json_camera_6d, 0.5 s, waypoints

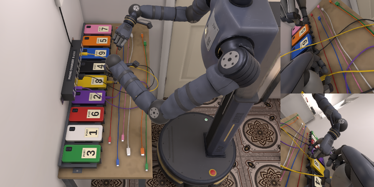R -111 -226 1412, -47 79 39, -7 41 -91, 1, tips 18 35 106, 18 59 108, 7 43 74, -10 40 66, -22 40 59. L -128 -65 1389, -7 72 68, 14 69 -71, 1, tips 18 -35 107, 18 -59 108, 6 -43 74, -10 -41 64, -22 -39 59. Base. Camera 1144, 0 -58 -82
{"right": {"position": [-0.111, -0.226, 1.412], "rotation": [0.879, 0.455, 0.143, -0.067, 0.414, -0.908], "gripper": 0.001, "thumb": [0.018, 0.035, 0.106], "index": [0.018, 0.059, 0.108], "middle": [0.007, 0.043, 0.074], "ring": [-0.010, 0.040, 0.066], "little": [-0.022, 0.040, 0.059]}, "left": {"position": [-0.128, -0.065, 1.389], "rotation": [0.988, -0.040, 0.150, 0.136, 0.688, -0.713], "gripper": 0.001, "thumb": [0.018, -0.035, 0.107], "index": [0.018, -0.059, 0.108], "middle": [0.006, -0.043, 0.074], "ring": [-0.010, -0.041, 0.064], "little": [-0.022, -0.039, 0.059]}, "base": [0.000, 0.000, 0.000]}

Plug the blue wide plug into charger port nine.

{"right": {"position": [-0.087, -0.259, 1.441], "rotation": [0.792, 0.604, -0.090, -0.403, 0.406, -0.820], "gripper": 0.001, "thumb": [0.017, 0.036, 0.107], "index": [0.018, 0.058, 0.108], "middle": [0.007, 0.043, 0.074], "ring": [-0.010, 0.040, 0.065], "little": [-0.021, 0.040, 0.059]}, "left": {"position": [-0.098, -0.034, 1.318], "rotation": [0.935, -0.217, 0.279, 0.351, 0.668, -0.656], "gripper": 0.000, "thumb": [0.018, -0.036, 0.107], "index": [0.018, -0.058, 0.108], "middle": [0.006, -0.043, 0.073], "ring": [-0.010, -0.040, 0.066], "little": [-0.021, -0.039, 0.059]}, "base": [0.000, 0.000, 0.000]}
